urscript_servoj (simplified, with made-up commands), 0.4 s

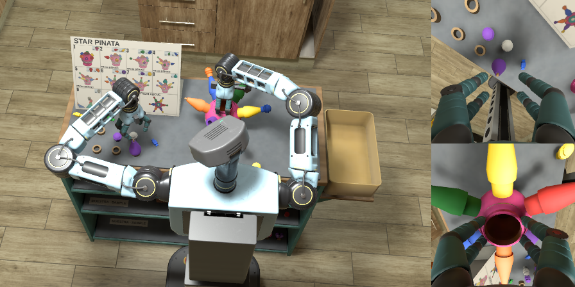R joints 124 4 -119 76 -50 77 64, 487 13 1033, 0 0 -100, -99 10 0, 54, tips 19 -35 131, 19 36 131, -19 35 131, -19 -35 131. L joints 132 85 -117 125 -76 101 -12, 353 331 1024, -3 -3 -100, 60 -80 1, 49, tips 19 33 131, 19 -32 131, -19 -32 131, -19 33 131. Torso joints 674. Base. Camera -635 45 2566, 53 -1 -85, 5 -100 4
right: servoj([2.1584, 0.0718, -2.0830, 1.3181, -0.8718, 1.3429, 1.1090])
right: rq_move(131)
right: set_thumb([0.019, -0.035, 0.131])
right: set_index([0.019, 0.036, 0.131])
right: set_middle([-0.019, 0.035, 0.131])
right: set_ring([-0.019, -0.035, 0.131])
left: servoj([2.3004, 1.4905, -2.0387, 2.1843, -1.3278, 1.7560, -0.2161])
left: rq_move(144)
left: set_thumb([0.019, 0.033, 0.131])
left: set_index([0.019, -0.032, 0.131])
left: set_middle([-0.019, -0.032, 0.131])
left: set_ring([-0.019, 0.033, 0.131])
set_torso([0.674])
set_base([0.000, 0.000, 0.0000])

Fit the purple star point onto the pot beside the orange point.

right: servoj([2.1469, 0.0693, -2.0898, 1.3202, -0.8764, 1.3347, 1.1059])
right: rq_move(164)
right: set_thumb([0.019, -0.023, 0.129])
right: set_index([0.019, 0.017, 0.128])
right: set_middle([-0.019, 0.016, 0.128])
right: set_ring([-0.019, -0.017, 0.128])
left: servoj([2.2611, 1.5811, -2.0564, 2.2708, -1.4458, 1.7309, -0.2653])
left: rq_move(143)
left: set_middle([-0.019, -0.033, 0.131])
set_base([0.000, 0.000, -0.0002])
